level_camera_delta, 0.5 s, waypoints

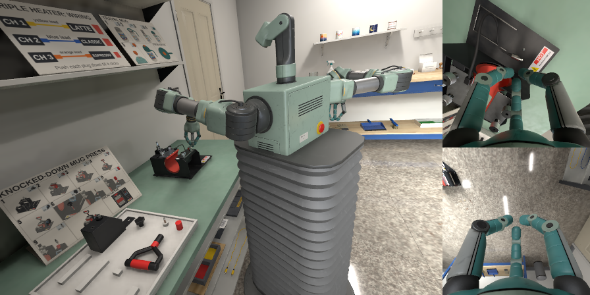R 613 395 1180, 0 100 0, -59 0 81, 14, tips 0 -15 147, 13 8 146, -13 7 146. L -236 419 1156, -18 97 15, 78 5 62, 10, tips 0 13 146, 12 -6 147, -11 -7 146. Base. Camera 1372, -6 38 92, 99 15 0

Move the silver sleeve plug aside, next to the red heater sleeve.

R500500500500500500501t500500500i500501500m500501500 L491559503505418513500t500500500i499500500m499500500 B500500500
